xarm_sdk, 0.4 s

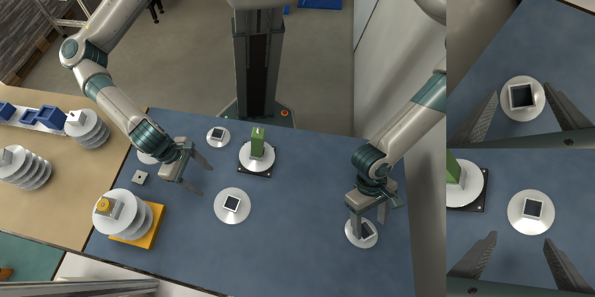R 625 -236 124, 14 40 -90, 94 -34 -1, 80. L 783 262 74, 46 21 -87, 42 -91 0, 80. Camera 909 -105 875, -47 -8 -88, 2 100 -10
right.set_servo_cartesian([625.2, -236.5, 123.7, -179.7, -25.3, 70.0])
right.set_gripper_position(532)
left.set_servo_cartesian([783.1, 261.9, 74.3, 179.8, -30.0, 24.9])
left.set_gripper_position(531)

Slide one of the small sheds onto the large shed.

right.set_servo_cartesian([625.2, -236.5, 123.5, -179.7, -25.3, 70.0])
left.set_servo_cartesian([783.7, 262.3, 64.8, 179.8, -30.1, 24.9])
